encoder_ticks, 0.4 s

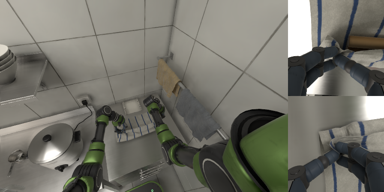R joints 2 17 76 -41 -100 -101, 526 -311 337, -21 0 -98, 1 100 0, 0, tips 0 -4 143, 12 7 146, -12 7 145. L joints -17 23 69 41 -90 111, 537 -2 345, -21 0 -98, -1 -100 0, 0, tips 0 6 142, 12 -6 144, -12 -7 145. Torso joints 766. Base. Head -20 48. Camera 109 -28 1183, 63 -23 -75, -34 -94 0
2074,2243,2916,1581,905,893,0,0,-4,143,12,7,146,-12,7,145,1855,2308,2835,2518,1029,3315,0,0,6,142,12,-6,144,-12,-7,145,766,0,0,2048,1821,2595

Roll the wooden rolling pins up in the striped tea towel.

2072,2321,2772,1583,925,915,0,0,5,138,12,-3,142,-12,-3,141,1867,2391,2667,2531,1062,3274,0,0,-2,138,12,0,142,-12,1,141,766,0,0,2048,1821,2595
